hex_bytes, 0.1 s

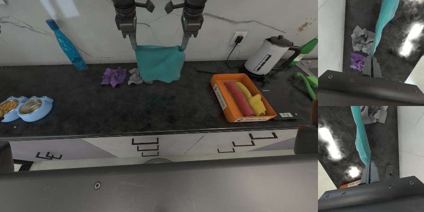R 116 251 509, -1 98 20, -4 -20 98, 2. L -111 247 497, 0 98 20, 5 20 -98, 3. Base. Head -3 56. Camera 521, 0 83 56, 100 0 0

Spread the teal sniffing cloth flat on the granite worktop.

800800800800800800FFF800800800800800800F2D800800800800800
